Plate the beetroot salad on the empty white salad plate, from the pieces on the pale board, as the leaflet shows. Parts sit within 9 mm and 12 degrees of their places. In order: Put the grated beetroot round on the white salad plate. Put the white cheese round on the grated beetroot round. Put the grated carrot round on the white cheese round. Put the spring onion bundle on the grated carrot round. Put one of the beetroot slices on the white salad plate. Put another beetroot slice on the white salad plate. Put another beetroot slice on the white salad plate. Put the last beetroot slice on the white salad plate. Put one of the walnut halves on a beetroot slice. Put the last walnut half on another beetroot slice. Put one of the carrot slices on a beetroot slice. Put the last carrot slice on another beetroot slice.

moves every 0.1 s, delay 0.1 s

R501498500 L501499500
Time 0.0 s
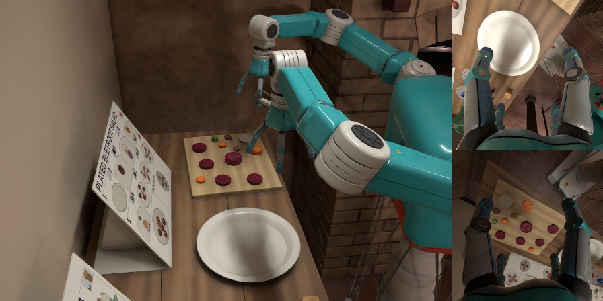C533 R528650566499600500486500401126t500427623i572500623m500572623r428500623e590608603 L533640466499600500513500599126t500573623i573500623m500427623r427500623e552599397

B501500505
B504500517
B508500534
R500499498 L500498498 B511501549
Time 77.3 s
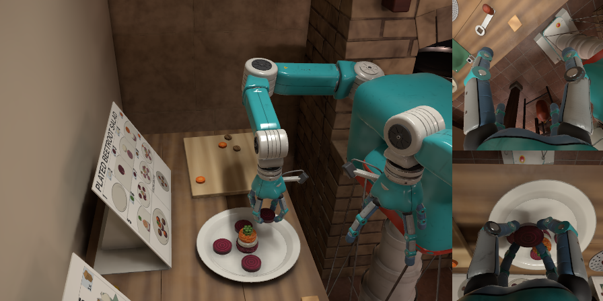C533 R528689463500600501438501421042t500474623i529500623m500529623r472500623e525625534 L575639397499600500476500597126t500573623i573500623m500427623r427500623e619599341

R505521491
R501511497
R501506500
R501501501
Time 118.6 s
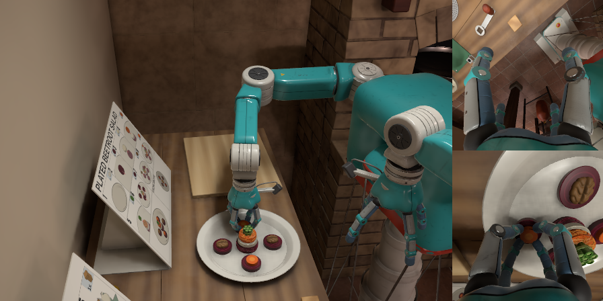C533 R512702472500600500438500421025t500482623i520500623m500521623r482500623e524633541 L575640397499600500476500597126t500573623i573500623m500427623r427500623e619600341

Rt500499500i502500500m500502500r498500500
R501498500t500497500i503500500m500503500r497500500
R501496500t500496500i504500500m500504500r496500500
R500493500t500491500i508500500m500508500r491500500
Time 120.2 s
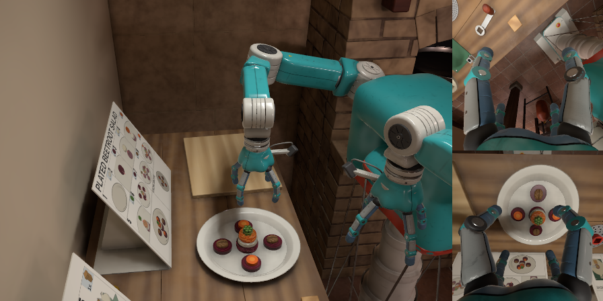C533 R519666463500600500438500421105t500441623i558500624m500559624r441500623e527614536 L575639398499600500476500597126t500573623i573500623m500427623r427500623e619600341

R513486484
R508491489
R504496495
hold
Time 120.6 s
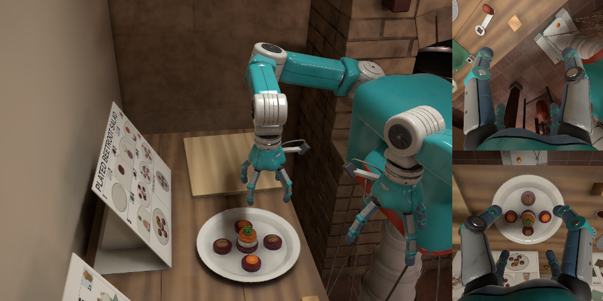C533 R524661457500600500438500421105t500441623i559500624m500559624r441500623e529611529 L575640397499600500476500597126t500573623i573500623m500427623r427500623e619600341

hold
hold
hold
hold
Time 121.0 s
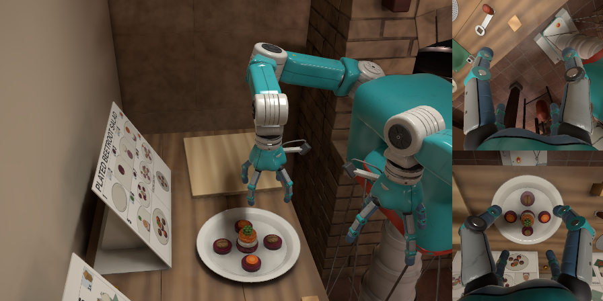C533 R524661457500600500438500421105t500441623i559500624m500559624r441500623e529611529 L575640397499600500477500597126t500573623i573500623m500427623r427500623e619600341

hold
hold
hold
hold
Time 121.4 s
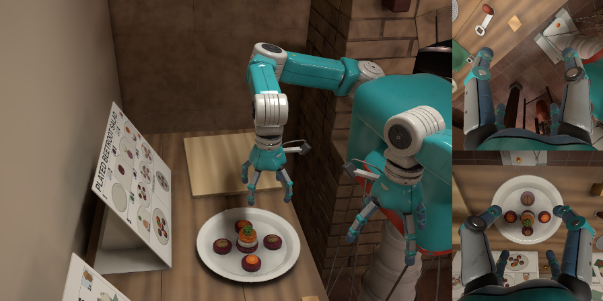C533 R524661457500600500438500421105t500441623i559500624m500559624r441500623e529611529 L575640397499600500476500597126t500573623i573500623m500427623r427500623e619600341

hold
hold
hold
hold
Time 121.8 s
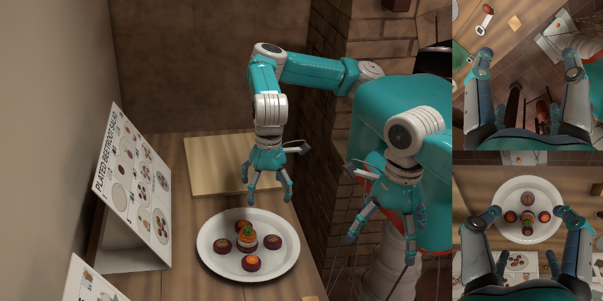C533 R524661457500600500438500421105t500441623i558500624m500559624r441500623e529611529 L575640397499600500476500597126t500573623i573500623m500427623r427500623e619600341

hold
hold
hold
hold
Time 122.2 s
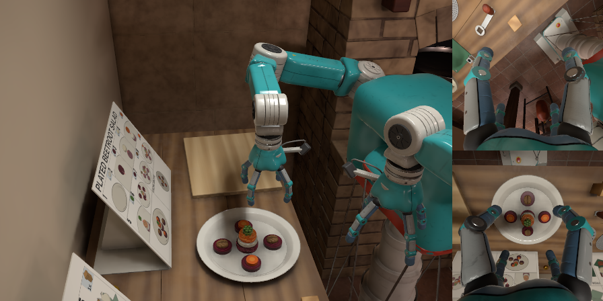C533 R524661457500600500438500421105t500441623i558500624m500559624r441500623e529611529 L575640397499600500476500597126t500573623i573500623m500427623r427500623e619600341

done
